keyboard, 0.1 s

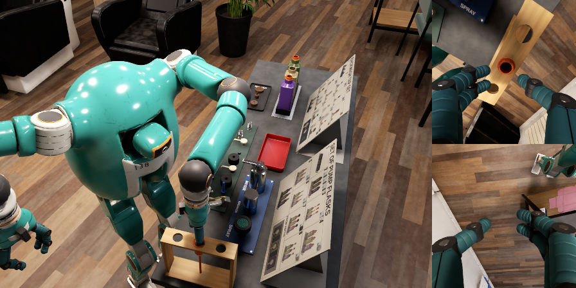R -431 774 443, 0 100 0, 52 0 86, 36, tips 0 -27 145, 12 26 147, -12 26 147. L -47 830 544, -1 100 6, 17 6 -98, 38, tips 0 28 145, 12 -27 146, -12 -27 146. Base. Camera 1866, 0 69 73, 100 0 0

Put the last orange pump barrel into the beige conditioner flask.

R> x1 L> d1 f10 s1 x1
